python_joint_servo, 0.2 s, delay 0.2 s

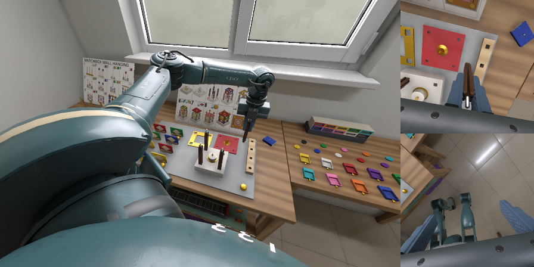R joints 144 48 -113 110 -52 97 -123, 361 -208 382, 0 0 -100, 0 -100 0, 110. L joints 97 43 -105 79 -84 81 64, 546 279 143, 1 0 -100, 50 -87 0, 14. Torso joints 336. Base. Head 48 42. Camera 85 63 531, 49 56 -67, 75 -66 0
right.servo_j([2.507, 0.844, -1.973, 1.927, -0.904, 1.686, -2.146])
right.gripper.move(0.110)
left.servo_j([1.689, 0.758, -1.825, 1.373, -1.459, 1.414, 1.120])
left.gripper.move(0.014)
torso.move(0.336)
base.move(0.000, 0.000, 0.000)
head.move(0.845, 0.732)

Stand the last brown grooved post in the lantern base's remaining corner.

right.servo_j([2.507, 0.844, -1.974, 1.926, -0.904, 1.686, -2.146])
left.servo_j([1.728, 1.048, -1.842, 1.826, -1.529, 1.422, 1.288])
left.gripper.move(0.000)
